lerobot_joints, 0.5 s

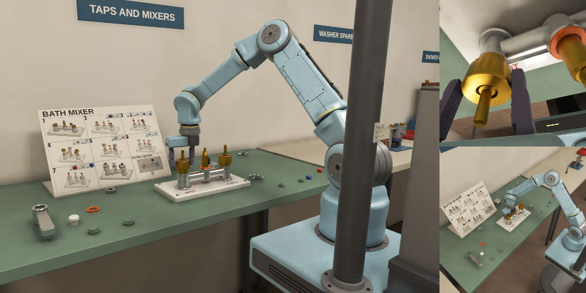R joints 7 41 34 97 -44 59 -148, 573 146 109, 0 0 -100, -14 -99 0, 55. Torso joints 531. Base. Camera -388 697 397, 80 -56 -21, -57 -82 1
{"j1.pos": 6.9, "j2.pos": 40.9, "j3.pos": 34.4, "j4.pos": 97.2, "j5.pos": -44.3, "j6.pos": 59.3, "j7.pos": -148.2, "grip.pos": 77, "t1.pos": 531.4, "forward.pos": 0.0, "left.pos": 0.0, "turn_left.pos": 0.0}

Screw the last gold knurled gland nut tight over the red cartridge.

{"j1.pos": 6.9, "j2.pos": 40.8, "j3.pos": 34.4, "j4.pos": 97.3, "j5.pos": -44.2, "j6.pos": 59.2, "j7.pos": -148.0, "grip.pos": 22, "t1.pos": 531.4, "forward.pos": 0.0, "left.pos": 0.1, "turn_left.pos": 0.0}
